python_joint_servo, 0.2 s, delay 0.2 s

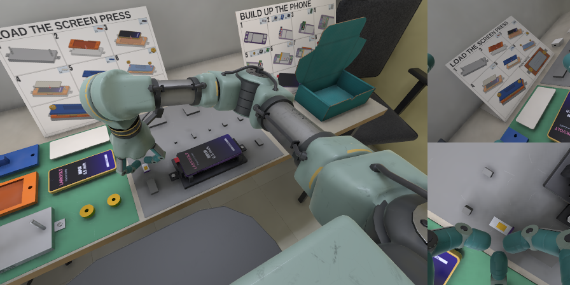R joints 78 16 -76 108 119 -131 -46, 465 -15 838, 17 0 -99, -99 -2 -17, 14, tips 0 -18 131, 12 7 129, -12 7 129. L joints 21 83 -20 126 -74 11 -116, 503 277 1045, 75 -66 -6, -66 -75 -1, 142, tips 0 82 147, 71 -41 147, -71 -41 147. Torso joints 254. Base. Head -27 49. Camera 94 -33 1287, 58 -30 -76, -45 -89 0
right.servo_j([1.353, 0.274, -1.318, 1.893, 2.077, -2.280, -0.804])
right.gripper.move(0.014)
right.move_thumb(0.000, -0.018, 0.131)
right.move_index(0.012, 0.007, 0.129)
right.move_middle(-0.012, 0.007, 0.129)
left.servo_j([0.368, 1.451, -0.342, 2.194, -1.290, 0.184, -2.030])
left.gripper.move(0.142)
left.move_thumb(0.000, 0.082, 0.147)
left.move_index(0.071, -0.041, 0.147)
left.move_middle(-0.071, -0.041, 0.147)
torso.move(0.254)
base.move(0.000, 0.000, 0.000)
head.move(-0.472, 0.856)

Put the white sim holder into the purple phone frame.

right.servo_j([1.297, 0.278, -1.319, 1.900, 2.004, -2.271, -0.814])
right.gripper.move(0.024)
right.move_thumb(0.000, -0.020, 0.132)
right.move_index(0.017, 0.010, 0.132)
right.move_middle(-0.017, 0.010, 0.132)
head.move(-0.474, 0.856)
